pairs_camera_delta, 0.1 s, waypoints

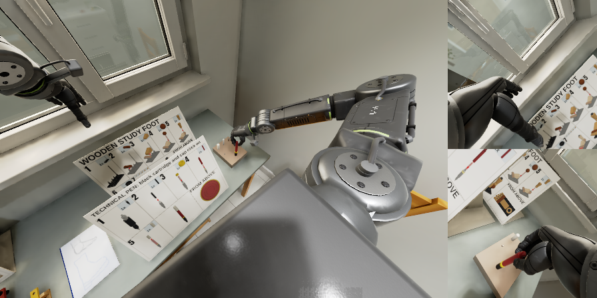R 63 -26 708, 1 58 82, -88 -38 28, 5, tips 13 30 104, 20 49 106, 6 46 105, -8 33 49, -18 34 44. L -362 -94 384, 0 57 82, 59 66 -46, 81, tips 13 10 103, 18 -89 104, 3 -90 105, -11 -90 102, -24 -88 86. Base. Head -36 55. Camera 705, 0 -57 -82

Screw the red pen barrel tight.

R: position x=+0 y=-1 z=+1 rotation rx=+0.9 ry=+24.6 rz=+35.7 grip=-5 thumb thumb_x=+2 thumb_y=+12 thumb_z=-4 index index_x=-1 index_y=-6 index_z=-2 middle middle_x=-1 middle_y=-4 middle_z=-2 ring ring_x=+0 ring_y=+1 ring_z=-1 little little_x=+0 little_y=+1 little_z=-1 | L: position x=+0 y=+0 z=+0 rotation rx=+0.1 ry=+0.0 rz=+0.0 | base forward=+1 left=+0 turn_left=+0.1 | head pan=+0.2 tilt=+0.0
